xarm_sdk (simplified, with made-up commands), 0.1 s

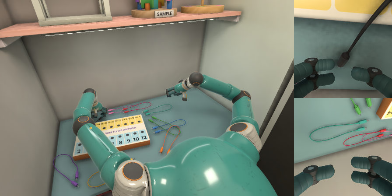R 573 -179 192, 66 20 -72, -1 97 26, 22, tips 0 -20 129, 12 19 131, -12 19 131. L 762 288 30, 26 -8 -96, 13 99 -5, 22, tips 0 20 129, 12 -19 131, -12 -19 131. Base. Camera -167 269 716, 79 -30 -54, -37 -93 -4
right.set_servo_cartesian([572.5, -179.5, 191.6, 160.1, 39.7, 167.7])
right.set_gripper_position(151)
right.move_thumb(0.0, -20.5, 129.4)
right.move_index(11.5, 19.0, 130.6)
right.move_middle(-11.5, 19.0, 130.6)
left.set_servo_cartesian([762.2, 288.5, 30.2, -177.1, 15.8, 173.5])
left.set_gripper_position(147)
left.move_thumb(0.0, 20.0, 129.4)
left.move_index(11.5, -18.9, 130.6)
left.move_middle(-11.5, -18.9, 130.6)
base.move(0.0, 0.0, 0.0)

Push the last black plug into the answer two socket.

right.set_servo_cartesian([572.6, -179.6, 191.9, 160.1, 39.7, 167.7])
right.set_gripper_position(150)
right.move_thumb(0.0, -19.7, 128.8)
right.move_index(11.5, 19.2, 130.8)
right.move_middle(-11.5, 19.2, 130.8)
left.set_servo_cartesian([761.7, 289.3, 16.4, -177.1, 15.8, 177.0])
left.move_thumb(0.0, 20.5, 129.0)
left.move_index(11.5, -18.4, 130.5)
left.move_middle(-11.5, -19.3, 130.5)
